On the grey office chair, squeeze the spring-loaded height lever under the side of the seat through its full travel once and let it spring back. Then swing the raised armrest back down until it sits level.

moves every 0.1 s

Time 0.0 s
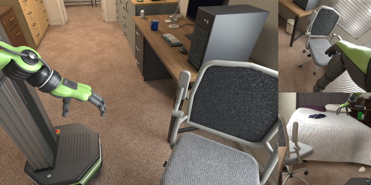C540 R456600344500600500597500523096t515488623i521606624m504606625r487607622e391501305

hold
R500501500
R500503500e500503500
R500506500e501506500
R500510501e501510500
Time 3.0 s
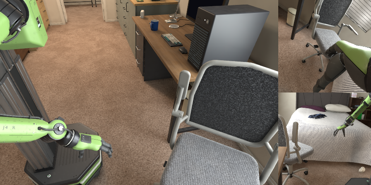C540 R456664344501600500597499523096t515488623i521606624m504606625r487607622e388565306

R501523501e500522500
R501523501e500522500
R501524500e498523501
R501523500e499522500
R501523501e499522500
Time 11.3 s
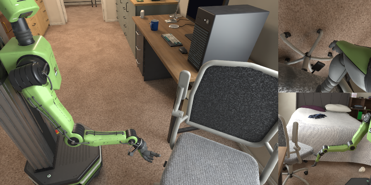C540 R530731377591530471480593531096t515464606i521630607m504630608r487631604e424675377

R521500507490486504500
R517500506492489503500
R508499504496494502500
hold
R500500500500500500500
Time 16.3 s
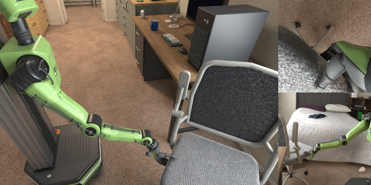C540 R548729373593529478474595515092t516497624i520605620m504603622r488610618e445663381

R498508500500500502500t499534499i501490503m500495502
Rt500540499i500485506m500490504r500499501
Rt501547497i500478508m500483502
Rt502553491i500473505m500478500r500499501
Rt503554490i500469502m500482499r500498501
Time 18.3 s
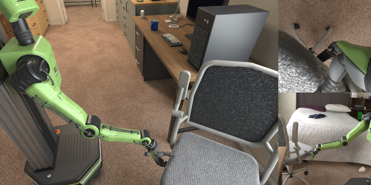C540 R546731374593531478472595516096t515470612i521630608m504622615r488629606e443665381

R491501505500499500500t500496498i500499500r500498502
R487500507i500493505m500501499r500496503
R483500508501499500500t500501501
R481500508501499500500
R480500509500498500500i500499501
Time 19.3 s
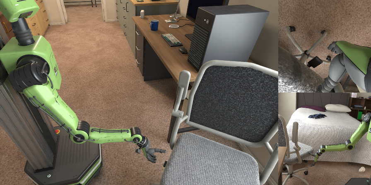C540 R534730380593531482472594517096t515470612i521624612m504624613r488624610e429673380

R503474523510508497500t500512507i500488509m500488509r500489508
R503467529513510497500i500487508m500488508r500489508
R504465529514511497500i500487508m500487507r500489507
R503465529515511497500t500503502i500488505m500488504r500489505
R503464529515510496500t500503502i500490504m500488503r500488503
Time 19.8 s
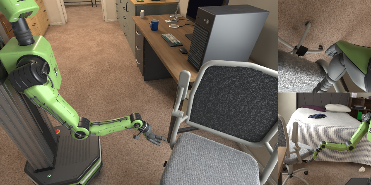C540 R536714394591532473482589542096t515482620i521606624m504606625r488608620e428674386

R503464529515510496500t500505503i500491502m500489501r500490501
R503463527515509497500t500508503i500488500m500488500r500487500
R502463526515509497500t500512503i500489500m500489500r500488500
R502463526516509497500t500511502i500490500m500490500r500488500
R502462525516509497500t500510501i500495500m500495500r500495500
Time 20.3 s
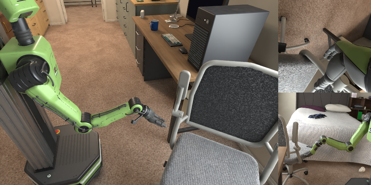C540 R537692410587535466499571570076t515496624i521587626m504587626r488587621e430673394

R501462525516508498500t500513500i500496500m500496500r500496500
R502462524516508497500t500512500
R502462522516508497500t500509501i500493500m500496500
R503462520516508498500t500502500i500499500m500500499
R504461519516508498500t501509499i500495499m500498499
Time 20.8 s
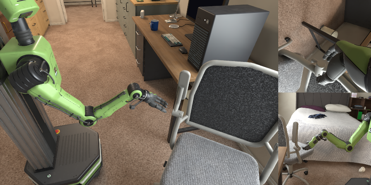C540 R538671422583542464514546588058t515509625i521582626m504583625r488585621e434669402

R504461517516508497500t500500499i500503500m500501500
R504461515516508497500
R505461513516508498500
R507461511516508498500m500501500
R508462510516508497500
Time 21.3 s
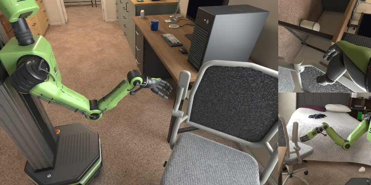C540 R541650429580549466529517594060t515510624i521584626m504584625r488585621e441663408

R508462509517507497500
R508462508517507497500
R508463508517507497500
R508466507516506497500
R508468506515505498500
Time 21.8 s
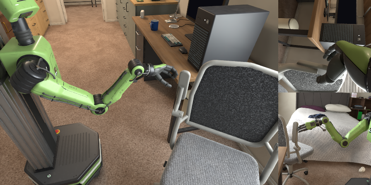C540 R545632433579555472541488591060t515510624i521584626m504585625r488585621e448656411

R507470506514505498500
R506473505512504498500
R503484503507502498500
hold
R500501501500500500500
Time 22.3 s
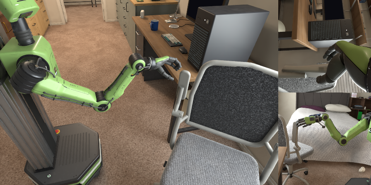C540 R547622435579557477545472585060t515510624i521584626m504585625r488585621e452651412

hold
R501501500499500499500t500505500i500496500m500496500r500496500
R508504499496499493500t500506500m500495500r500495500
R516508497494499488500i500495500m500495500r500495500
R519509495494500489500t500504500i500495500m500495500r500495500
R519508494495501493500t500504500i500495500m500495500r500495500
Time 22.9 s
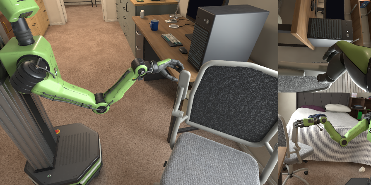C540 R553624434585545473541473587048t515515624i521578626m504579625r488579622e451654410

R517506493497502497500i500495500m500495500r500495500
R514504494t500504500i500494500m500495500r500495500
R507502497i500494500m500495500r500495500
R502500499t500504500i500494500m500495500r500495500
Rt500503500i500494500m500495500r500495500
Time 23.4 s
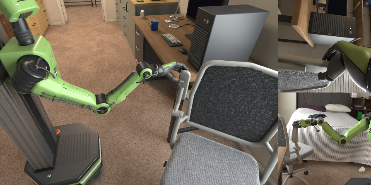C540 R559626431586542471542474587034t515521624i521569626m504570625r488571622e453652408

Rt500504500i500494500m500495500r500495500
Rt500504500i500494500m500495500r500495500
Rt500504500i500494500m500495500r500495500
Rt500504500i500494500m500495500r499500500
Rt500504500i500494500m500495500r500501500
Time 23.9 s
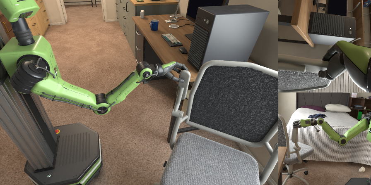C540 R559626432586542471542474587021t515526624i521561626m504563626r488566622e453652408

Rt500504500i500499499m500500499
Rt500505499i499495498m500498499r500498499
Rt501515496i499489496m500494498r500497499
Rt502524492i499483494m500491497r500496499
Rt503526490i499482493m500490496
Rt503527490i499482493m501490496r500496499
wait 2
R496499492506502497500m500490496
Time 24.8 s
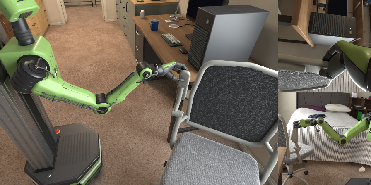C540 R559626431586542471542473586016t515529624i522559626m505562626r487565621e453652408

R492499483512505495500
R490499477515505494500
R490500474516505493500
R489502472516505493500
R488503471516504493500t506528490
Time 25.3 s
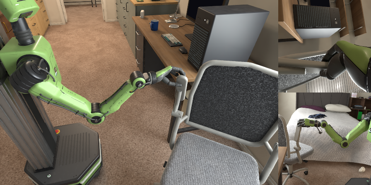C540 R554625421588539474545449573016t513528624i522557625m504562626r487567622e446661400

R487506469516503492500
R487508467516502492500
R486512464516500492500t508529489i498485494
R485516461516498492500
R484520460514495493500
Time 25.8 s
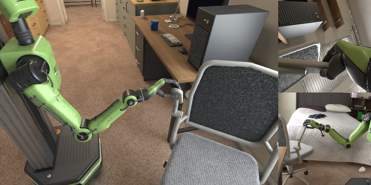C540 R546629405594531483535424554016t512528624i520557625m504562626r487567622e434671380

R485523461512493494500t509528489
R486526463510490496500
R488528466508489498500
R489531469507488500500i501482492
R490534472507487501500
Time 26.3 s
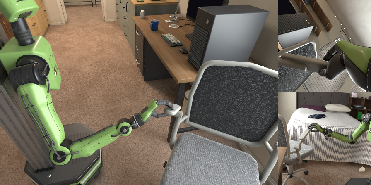C540 R537641387597525506519413545015t517530624i520559626m504561625r487563621e420668349

R490538474508488503500t504527490i500480492m500492497
R491540476510489505500
R492539479511491506500t500527490m500495498r500499500
R492537482512493506500
R494530487510495505500t497527489r500499500
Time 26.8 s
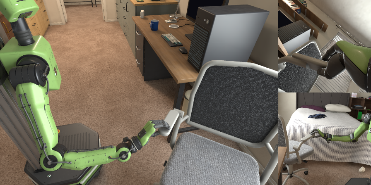C540 R532661375591527531517406530015t521529624i523560626m504558623r487561620e414665341

R496523492507497504500
R497518495506498504500t496528489m500497500r500499500
R498516495505499504500
R498512497
R498507498500500503500
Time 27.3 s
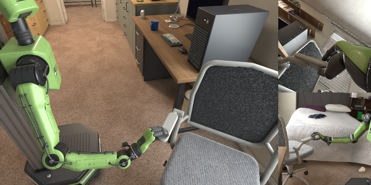C540 R531668374590525536519404521016t520529624i523560626m503559625r487560620e415667343

hold
Rt495528489r500499500
Rt496521493i497484495m501497499
R499504498t498507498i499495498m500499499
R499503498t500499500i501500500m500501500r500502500
R499502498t501498500i501501500m500502500r500503500
R498501498t500497500i501502500m500503500r500505500
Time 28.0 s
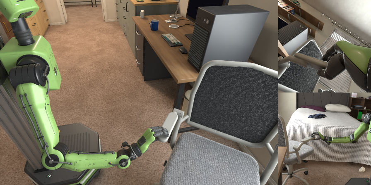C540 R531668374589527536520404521020t520527624i523563627m504561625r487561620e414666343

Rt500496500i500503499m500503500r500505500
R499500500t498490500i500513498m500512500r500512501
R499499501t497483500i500522497m500518500r500517501
R498499502t496478500i498525499m500524501r500523501
R494500506500499500500t497484500i498516500m500518500
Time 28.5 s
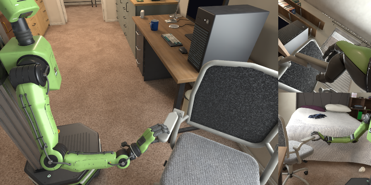C540 R531668374589528536521405522059t517510625i523586625m504581625r487581622e413666342

R490500511500498499500i498506501r500511500
R484499517499497499500t499498500
R478498522499496498500
R473495526499496497500
R471492528500495496500
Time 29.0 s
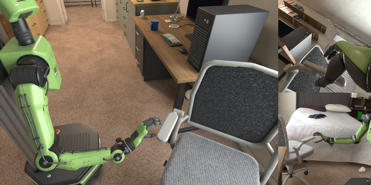C540 R523667382588526540518405524075t515502625i521592626m504591625r487592622e406669343

R473491524500496495500
R478491519500497496500
R487494510500498498500
hold
hold
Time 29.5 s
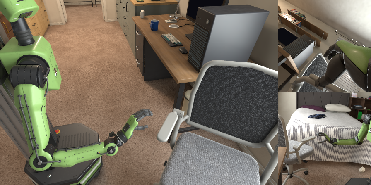C540 R512663392587521544511404525075t515502625i521592626m504591625r487592622e400670344

hold
R500499500
hold
hold
hold
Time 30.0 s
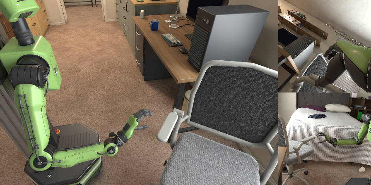C540 R512663392587521544511404525075t515502625i521592626m504591625r487592622e400670344

hold
hold
hold
hold
hold
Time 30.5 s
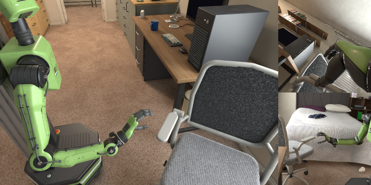C540 R512663392587521544511404525075t515502625i521592626m504591625r487592622e400670344

done
